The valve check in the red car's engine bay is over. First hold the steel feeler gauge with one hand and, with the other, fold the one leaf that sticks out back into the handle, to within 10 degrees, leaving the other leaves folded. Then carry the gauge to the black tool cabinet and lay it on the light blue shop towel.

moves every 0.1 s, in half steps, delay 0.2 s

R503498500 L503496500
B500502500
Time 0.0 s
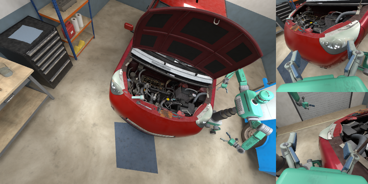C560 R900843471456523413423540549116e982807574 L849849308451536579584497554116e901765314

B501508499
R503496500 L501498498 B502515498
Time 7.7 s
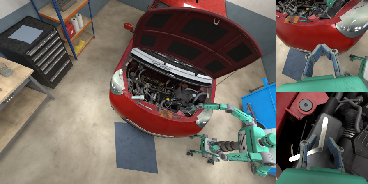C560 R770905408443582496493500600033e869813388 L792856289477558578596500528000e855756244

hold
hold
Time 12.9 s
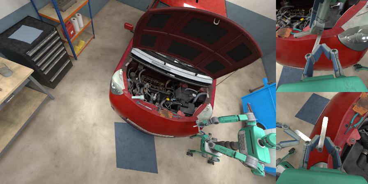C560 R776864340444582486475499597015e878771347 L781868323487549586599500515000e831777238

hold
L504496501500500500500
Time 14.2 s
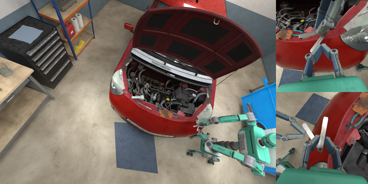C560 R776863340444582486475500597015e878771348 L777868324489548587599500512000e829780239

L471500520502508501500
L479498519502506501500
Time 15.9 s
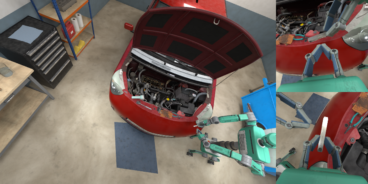C560 R777862341444582487477500597015e879769348 L771863324496546589600500504000e828783240

R557424547500512497500 L562422458477486494500
R556426545500512497500 L563422461475484495509e606416522
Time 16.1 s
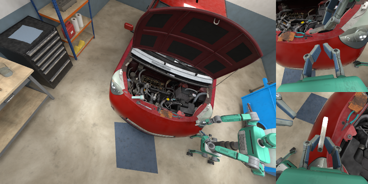C560 R782856344444582489480499598015e884764348 L776856317492551585600500509014e835771236

R553430543500512497500 L563422461475484495500e617426531
R551434542500512497500 L562422458478484495510e622440534
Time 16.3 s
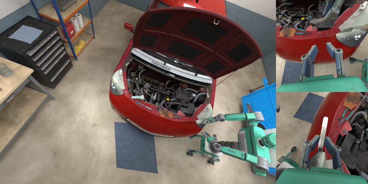C560 R788848349444583492485500599015e890757348 L783847312489558580599498515027e845760236

R540448533500510497500 L560424458478486495500e614450521
R526464521501506498500 L556430463478486495504e595460500
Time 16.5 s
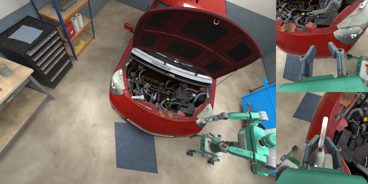C560 R793840354445583494489500599015e897752347 L790839308485565574598499521036e859751238

R511482509 L542446470483488496500e567474490
R503494503 L528462479487492497500e543486491
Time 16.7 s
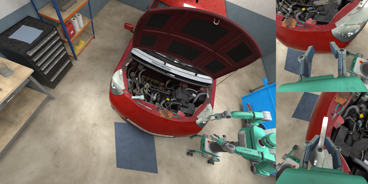C560 R797836357445583495492500600015e902749346 L795833304482570570597499526047e872745240

L514480489e518496500
hold
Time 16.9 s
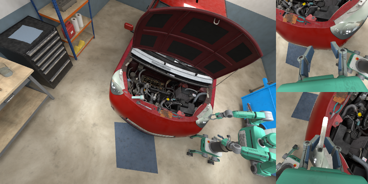C560 R800833359445584497494500600015e903748345 L801825300479575562595500532051e881741238

R501496498
hold
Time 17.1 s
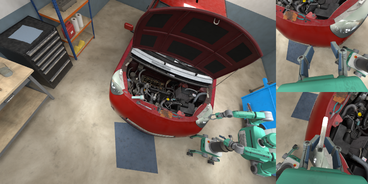C560 R800833359446584497494500600015e903748345 L803823298479577560594500533051e884740237

hold
hold
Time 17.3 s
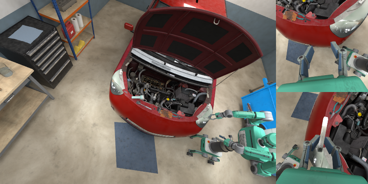C560 R799833359446584497494500600015e903748345 L803823299479578560594500533051e884740237

B501502500
B504510500
B508521500
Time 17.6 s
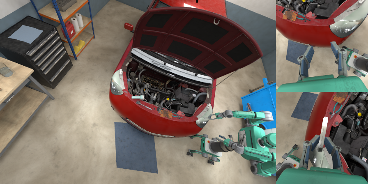C560 R799833359446584497494500600015e903748345 L803823298479578560594500533051e884740238

B513533500
B516543500
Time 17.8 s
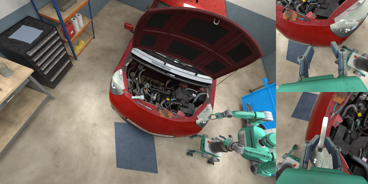C560 R799833359445584496494500600015e902748344 L802822298479578559594500533051e883740236

B519551500
B522556500
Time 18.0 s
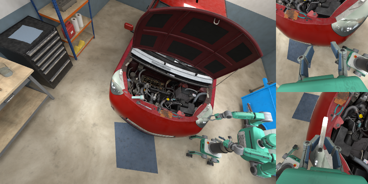C560 R794833354445584496494501600015e897748338 L798822294479578559594501533051e878740230

R501494496500502500500 B523558500
B523558500
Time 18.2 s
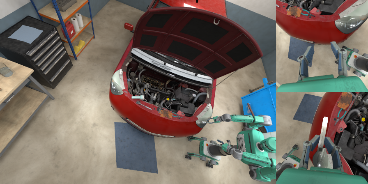C560 R786833343446584497494500600015e890748328 L790823283479578559594500533051e870740220

B523558500
B521555500
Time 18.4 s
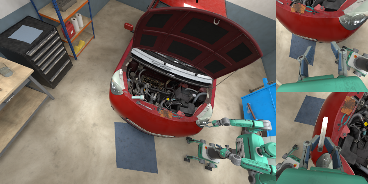C560 R777833331446584497494500600015e881748317 L780823271479577560594500533051e861740210

B519549500
B517542500
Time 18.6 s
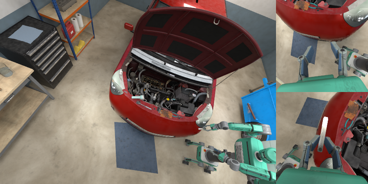C560 R768833321446584497495500600015e872748307 L771823261479578560594500533051e853740200

B513533500
B508523500
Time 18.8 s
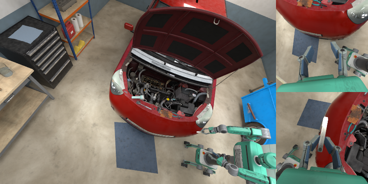C560 R760833312446584497495500600015e864748299 L764823251479577560594500533051e845740191

B504512500
B504505500
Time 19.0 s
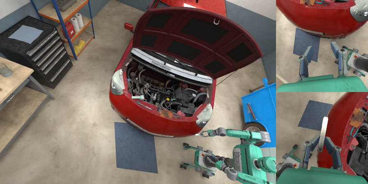C560 R754833305446584498495499600015e859748292 L758823245479577560594500533051e840740185

B508504500
B516509500
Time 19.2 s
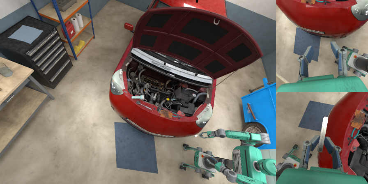C560 R752832302446584498495500600015e857748291 L756823242479577560594500533051e838740183

B524515500
B532520500
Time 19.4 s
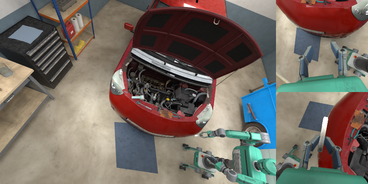C560 R752832304445584497495500600015e856747291 L756822244479578559594500533051e837740183

B539524500
R498496490 B545527500
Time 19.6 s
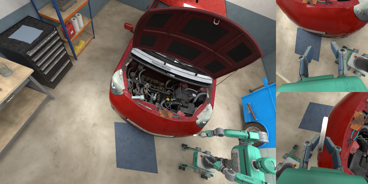C560 R747833304445584496495501600015e850748289 L750822244479578559594501533051e830740181

B550529500
B554531500
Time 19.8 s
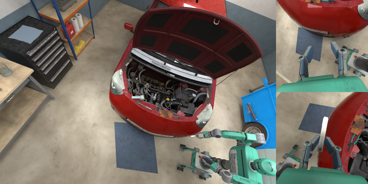C560 R736833301446584497495500600015e840748286 L740822240479578559594500533051e820740179

B556532501
B558533501
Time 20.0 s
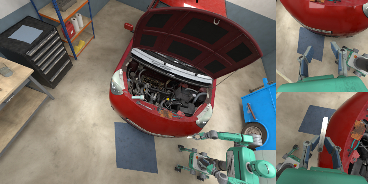C560 R724833297446584497495500600015e827748283 L727823237479578560594500533051e808740176

B559534500
B559535500
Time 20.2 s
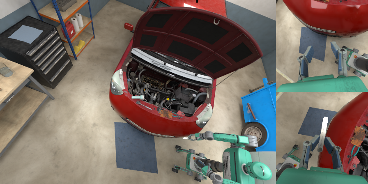C560 R709833295446584497495500600015e813748281 L713823234479578559594500533051e794740173

B556534500
B553532500
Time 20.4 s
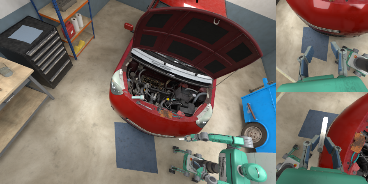C560 R695833292446584497495500600015e799748278 L699822232479578559594500533051e780740170

B549529500
B545526500
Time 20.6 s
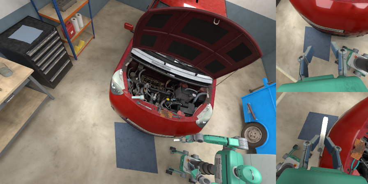C560 R680833289446584497495500600015e784748275 L684823228479578559594500533051e765740167

B539522500
B532518501
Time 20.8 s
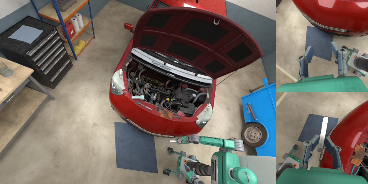C560 R668833285446584497495500600015e772748272 L671823225479578560594500533051e753740165

B524514501
L507494503 B516510500
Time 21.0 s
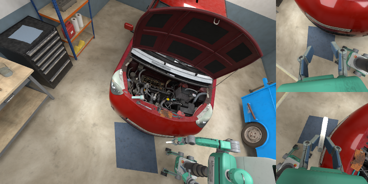C560 R657833283446584497495500600015e762748270 L661823223479578560594500533051e743740163

B508505500
B503502500
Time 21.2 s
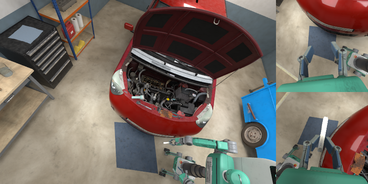C560 R651833282446584497494500600015e755748269 L654823222479578560594500533051e737740161

B504500500
B509500500
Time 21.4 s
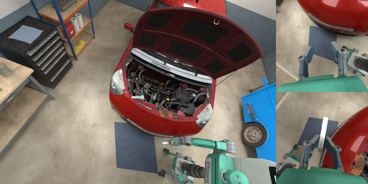C560 R648833281446584497494500600015e753748269 L652823221479578560594500533051e734740161

B514501500
B519502500
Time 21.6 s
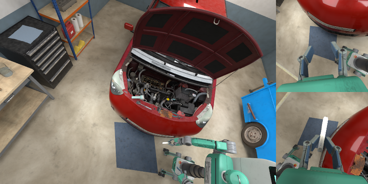C560 R649832282445584497494500600015e752748269 L652822221479578560594500533051e733740161

B523502500
B528501500
